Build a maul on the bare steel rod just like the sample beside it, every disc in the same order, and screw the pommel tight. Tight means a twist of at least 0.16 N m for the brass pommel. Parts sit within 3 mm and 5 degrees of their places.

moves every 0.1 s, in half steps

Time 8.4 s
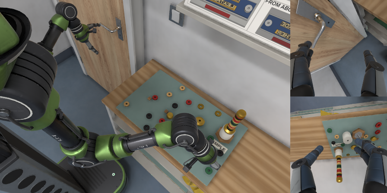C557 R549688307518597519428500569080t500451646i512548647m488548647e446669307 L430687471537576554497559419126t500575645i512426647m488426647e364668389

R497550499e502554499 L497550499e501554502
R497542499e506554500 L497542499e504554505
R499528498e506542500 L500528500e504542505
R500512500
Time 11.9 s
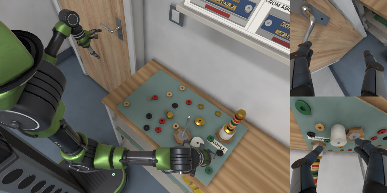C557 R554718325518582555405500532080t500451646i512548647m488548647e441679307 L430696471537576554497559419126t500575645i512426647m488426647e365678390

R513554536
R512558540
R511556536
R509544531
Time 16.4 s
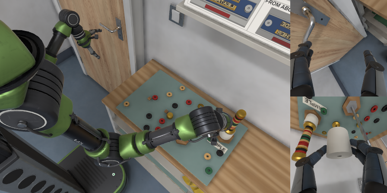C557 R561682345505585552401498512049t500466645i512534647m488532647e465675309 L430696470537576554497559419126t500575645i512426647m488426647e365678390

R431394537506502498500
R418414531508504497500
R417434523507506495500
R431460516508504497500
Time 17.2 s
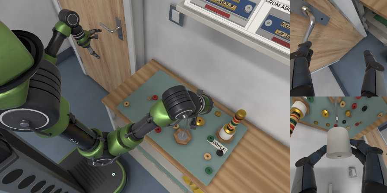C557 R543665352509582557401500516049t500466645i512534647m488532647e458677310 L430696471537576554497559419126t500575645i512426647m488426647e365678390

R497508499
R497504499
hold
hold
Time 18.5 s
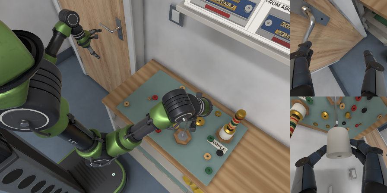C557 R543669350508582556401499515049t500466645i512534647m488532647e456677309 L430696471537576554497559419126t500575645i512426647m488426647e365678390

R496530482
R497524492
R497518497
R498516501
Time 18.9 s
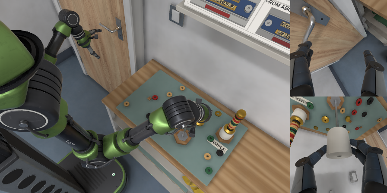C557 R543673348508583556401499515049t500466645i512534647m488532647e453678309 L430696470537576554497559419126t500575645i512426647m488426647e365678390

R497514499
hold
hold
hold
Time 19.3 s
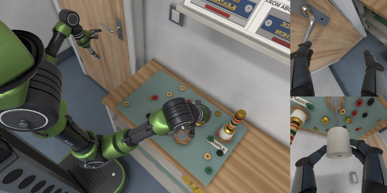C557 R543675348508583556401499515049t500466645i512534647m488532647e451678308 L430696471537576554497559419126t500575645i512426647m488426647e365678390

R497498499
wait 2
R497502497504500501500t500521495m500482495
R495506493508500499500
R497516492508500499500
R498522494
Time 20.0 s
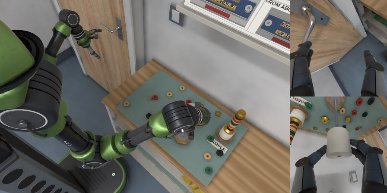C557 R543677348508581558401498515049t500466645i512534647m488532646e449678308 L430696471537576554497559419126t500575645i512426647m488426647e365678390

R497518497
hold
hold
hold
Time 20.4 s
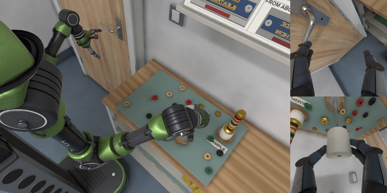C557 R543679347508581559401498515049t500466645i512534647m488532646e448678308 L430696471537576554497559419126t500575645i512426647m488426647e365678390

hold
R499506503496500499500
R499518504492500501500
R499540504
R499562503
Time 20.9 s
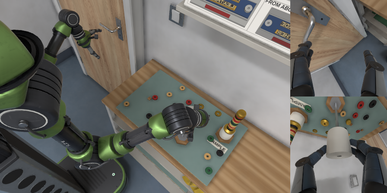C557 R543683348507583556401499515049t500466645i512534647m488532646e447678308 L430696471537576554497559419126t500575645i512426647m488426647e365678390

R498588501
R497604499
R497614499
R497618497
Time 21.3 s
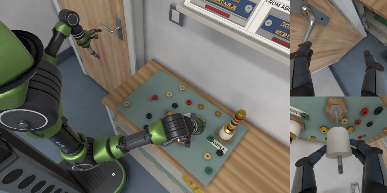C557 R543700348507583556401498515049t500466645i512534647m488532646e441679307 L430696471537576554497559419126t500575645i512426647m488426647e365678390

R497614499
R497606499
R497586499
R497568497
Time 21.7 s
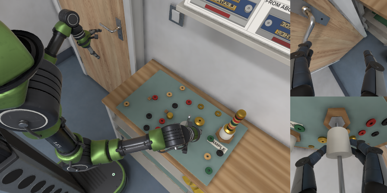C557 R543716348507583556401498515049t500466645i512534647m488532646e437679306 L430696471537576554497559419126t500575645i512426647m488426647e365678390

R499556498
R499550498
R497542499
R497528499
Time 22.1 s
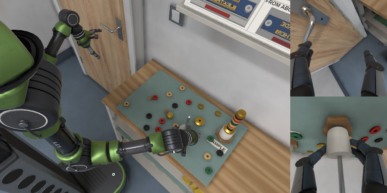C557 R543725348507583556401498515049t500466645i512534647m488532646e436679306 L430696471537576554497559419126t500575645i512426647m488426647e365678390

R499516498
hold
hold
R497498499
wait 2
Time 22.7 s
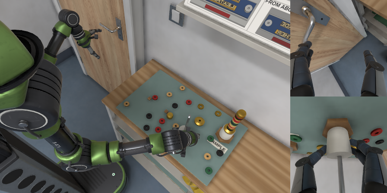C557 R543728348507583556401499515049t500466645i512534647m488532646e436679306 L430696471537576554497559419126t500575645i512426647m488426647e365678390

Rt500515497i500486497m500486497
Rt500505502i500497502m500499502
Rt500485505i500519504m500515504
R499500498t500465502i500531502m500535502
Rt500465499i500533498m500539498
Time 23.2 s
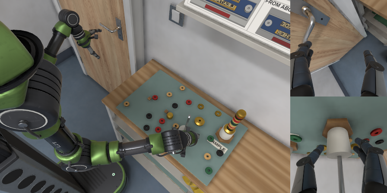C557 R543728348507583556401499515079t500452650i512549651m488546651e436678306 L430696471537576554497559419126t500575645i512426647m488426647e365678390

hold
Rt500487497i500514497
hold
Rt500496499i500504499
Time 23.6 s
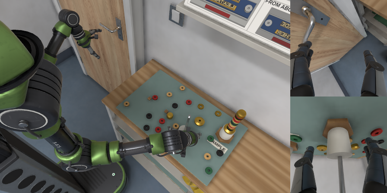C557 R543728348507583556401499515126t500426646i512573647m488573647e436679306 L430696471537576554497559419126t500575645i512426647m488426647e365678390

R497492497t500508500i500491500m500492500
R495482493t500512500i500488500m500488500
R493460487498502501500t500510499i500489499m500489499
R489434481496504501500t500509499i500490499m500490499
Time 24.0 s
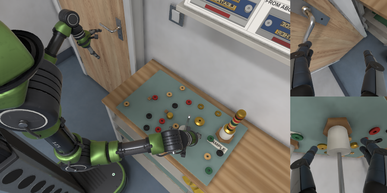C557 R543724347508583555401498516108t500436646i512561647m488561647e436678306 L430696471537576554497559419126t500575645i512426647m488426647e365678390

R487404481494506502500t500510500i500489500m500489500
R484382485490506501500t500511500i500488500m500488500
R488366491488508502500t500511500i500488500m500488500
R496360499484510503500t500510500i500488496m500488496
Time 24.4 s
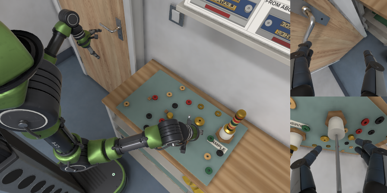C557 R541708344509585551402499519084t500448646i512549647m488549647e435678306 L430696471537576554497559419126t500575645i512426647m488426647e365678390

R504364511483514506500t500511495i500488491m500488491
R514374522479514507500t500511491i500493493m500493493
R520394538477516508500t500508491i500496493m500496493
R526420550476514509500t500504493i500498495m500497495
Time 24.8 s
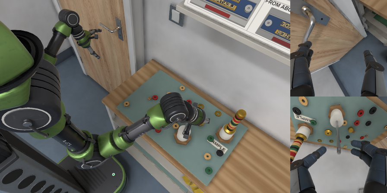C557 R543686348510592539404498528058t500462637i512537637m488537637e447678309 L430696471537576554497559419126t500575645i512426647m488426647e365678390

R534454560473514507500t500501500i500498499m500498499
R543486567471514508500t500508498i500494498m500494498
R555520570469514509500t500503499i500498499m500498499
R565550570467514510500t500508497i500495498m500495498
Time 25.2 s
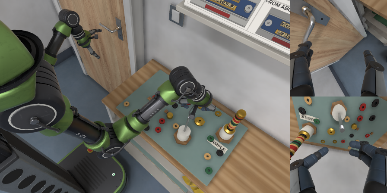C557 R551684359508597523407499536049t500467635i512533635m488532635e462675318 L430696471537576554497559419126t500575645i512426647m488426647e365678390

R568576567467512508500t500510496i500493498m500493498
R563596563469510507500t500497499i500503500m500503500
R555612553474510505500t500493500
R545622537478510504500
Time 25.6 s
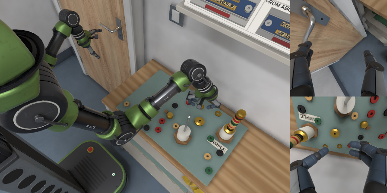C557 R561700369504600505409502542050t500466634i512533635m488533635e472670327 L430696471537576554497559419126t500575645i512426647m488426647e365678390

R537626521484510502500
R532626506490510501500
R525614498496510499500
R516592492
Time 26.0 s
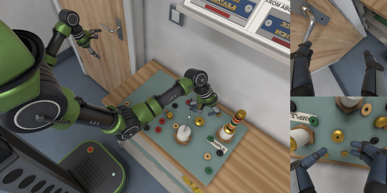C557 R567720370503600498412503547054t500464634i512535635m488535635e477667331 L430696471537576554497559419126t500575645i512426647m488426647e365678390

R508566493
R502540495
R499524496500500500500
R499512498
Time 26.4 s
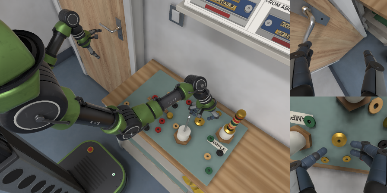C557 R567728370503600498412504548054t500464634i512535635m488535635e478667332 L430696471537576554497559419126t500575645i512426647m488426647e365678390

hold
hold
R497500499
hold
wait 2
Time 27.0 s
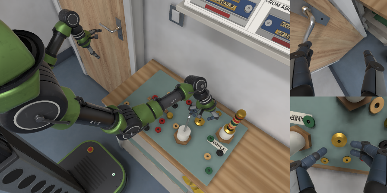C557 R568728370503600498412504548054t500464634i512535635m488535635e478667332 L430696471537576554497559419126t500575645i512426647m488426647e365678390

R497520499
R497540499
R497558499
R499560498
